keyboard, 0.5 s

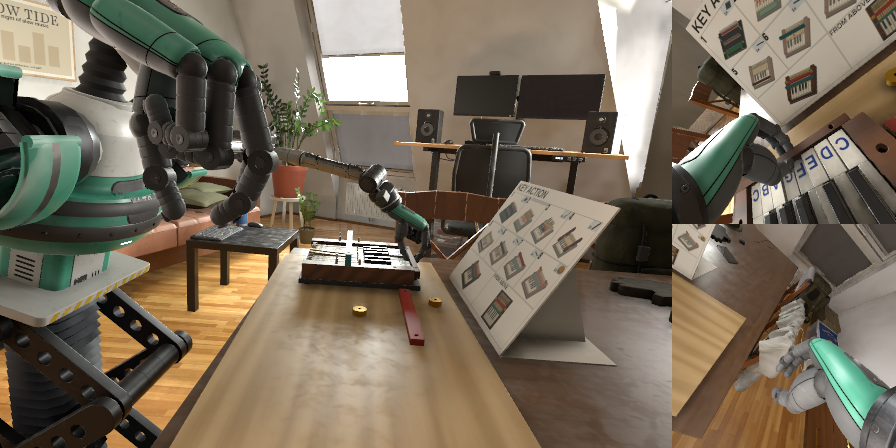R -87 49 290, 1 100 0, 99 -1 -14, 22, tips 15 28 124, 24 65 125, 6 65 125, -10 40 66, -22 39 59. L 208 293 1081, 4 100 6, -100 4 3, 9, tips 15 -35 124, 24 -59 125, 6 -59 125, -10 -43 56, -22 -42 51. Base. Camera 352, 1 20 98, 100 -5 0

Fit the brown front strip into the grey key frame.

L> z5 thumb -1 6 1 index 1 -5 1 middle 0 -6 1
